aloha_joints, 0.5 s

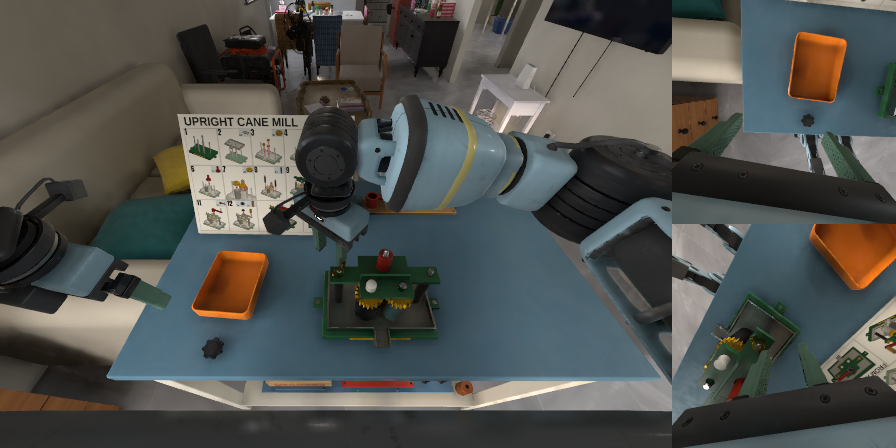R joints 114 13 -85 99 90 -95 -53, 438 10 157, 0 0 -100, 64 77 0, 38. L joints 117 80 -80 143 92 -92 53, 342 311 185, 16 -2 -99, -18 -98 -1, 110. Torso joints 426. Base. Head 0 48. Camera 182 0 513, 67 0 -74, 0 -100 0
[2.035, 1.395, -1.397, 2.490, 1.606, -1.598, 0.918, 1.00, 1.985, 0.218, -1.480, 1.732, 1.567, -1.657, -0.930, 0.34, 0.426, 0.000, 0.000, 0.000, 0.000, 0.838]

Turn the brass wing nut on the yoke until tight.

[2.034, 1.394, -1.397, 2.490, 1.605, -1.598, 0.918, 1.00, 2.008, 0.274, -1.470, 1.839, 1.600, -1.666, -1.251, 0.35, 0.426, 0.000, 0.000, 0.000, 0.000, 0.837]
